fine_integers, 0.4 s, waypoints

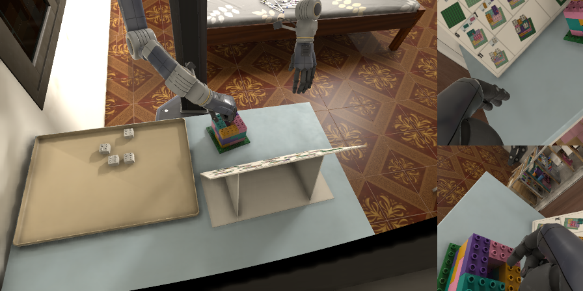R 480 141 115, 0 10 -99, -10 99 10, 23, tips 15 21 124, 15 74 126, 6 44 74, -10 41 65, -22 39 59. L 303 411 132, 0 0 -100, -100 0 0, 96, tips 15 12 123, 21 -106 124, 4 -106 125, -12 -107 122, -28 -104 102. Base. Camera 1063 81 836, -55 4 -84, 2 100 4
47986,14071,11521,-1618,31261,1588,2286,1472,2080,12419,1465,7367,12554,622,4364,7395,-974,4051,6508,-2177,3902,5862,30324,41092,13216,22217,-22186,-60,9600,1502,1222,12300,2108,-10596,12412,381,-10633,12534,-1247,-10688,12155,-2814,-10437,10222,0,0,0

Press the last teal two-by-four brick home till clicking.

47787,14807,11125,2636,32755,2437,2259,1475,1921,12420,1450,7406,12549,576,4348,7325,-973,4030,6630,-2158,3908,5891,30301,41112,13201,22223,-22193,-70,9600,1502,1200,12308,2112,-10567,12423,384,-10616,12537,-1256,-10690,12154,-2815,-10437,10222,-32,23,1
